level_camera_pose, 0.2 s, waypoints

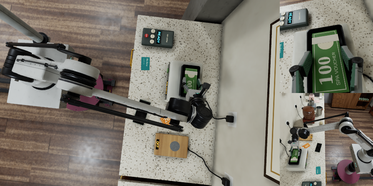R 287 870 142, 8 67 74, 99 0 -11, 63. Base. Camera 1039, 1 100 9, 100 -1 0
R572717286508567574599500489063 B500500500

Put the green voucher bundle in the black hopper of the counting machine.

R572722286508568573599500489054
